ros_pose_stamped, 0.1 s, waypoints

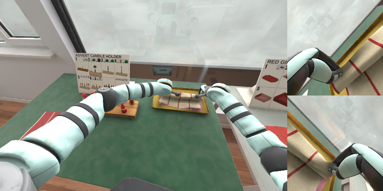R 706 -189 75, 21 1 -98, 98 5 21, 0, tips 13 37 102, 14 48 105, 3 47 104. L 695 33 74, 21 1 -98, -98 -5 -21, 0, tips 12 -36 103, 16 -48 105, 4 -46 104. Base. Head 15 38. Camera 156 22 587, 66 21 -72, 26 -97 -4
right_pose: {position: {x: 0.7061, y: -0.1887, z: 0.0747}, orientation: {x: 0.685, y: 0.721, z: 0.076, w: 0.071}}
right_gripper: {position: 0.0000}
right_thumb: {thumb_x: 0.0127, thumb_y: 0.0368, thumb_z: 0.1022}
right_index: {index_x: 0.0138, index_y: 0.0479, index_z: 0.1046}
right_middle: {middle_x: 0.0031, middle_y: 0.0471, middle_z: 0.1043}
left_pose: {position: {x: 0.6955, y: 0.0333, z: 0.0737}, orientation: {x: -0.720, y: 0.686, z: -0.072, w: 0.075}}
left_gripper: {position: 0.0000}
left_thumb: {thumb_x: 0.0125, thumb_y: -0.0362, thumb_z: 0.1027}
left_index: {index_x: 0.0158, index_y: -0.0476, index_z: 0.1051}
left_middle: {middle_x: 0.0042, middle_y: -0.0462, middle_z: 0.1037}
base: {forward: 0.0000, left: 0.0000, turn_left: 0.000}
head: {pan: 0.263, tilt: 0.662}

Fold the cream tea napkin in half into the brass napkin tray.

right_pose: {position: {x: 0.7072, y: -0.1885, z: 0.0748}, orientation: {x: 0.685, y: 0.721, z: 0.076, w: 0.071}}
right_thumb: {thumb_x: 0.0160, thumb_y: 0.0557, thumb_z: 0.0927}
right_index: {index_x: 0.0164, index_y: 0.0322, index_z: 0.0979}
right_middle: {middle_x: 0.0043, middle_y: 0.0418, middle_z: 0.1011}
left_pose: {position: {x: 0.6954, y: 0.0336, z: 0.0736}, orientation: {x: -0.720, y: 0.685, z: -0.079, w: 0.083}}
left_thumb: {thumb_x: 0.0157, thumb_y: -0.0569, thumb_z: 0.0918}
left_index: {index_x: 0.0163, index_y: -0.0314, index_z: 0.0975}
left_middle: {middle_x: 0.0042, middle_y: -0.0404, middle_z: 0.1007}
base: {forward: 0.0005, left: -0.0006, turn_left: 0.000}
head: {pan: 0.265, tilt: 0.662}
